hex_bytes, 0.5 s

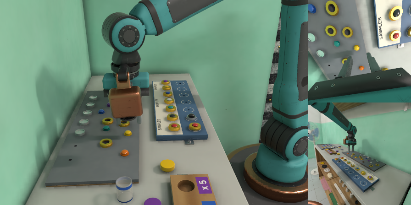R -71 343 647, 1 100 0, 100 -1 3, 43. Camera 414, -1 42 91, 100 2 0

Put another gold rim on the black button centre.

71561987F8008008009CD
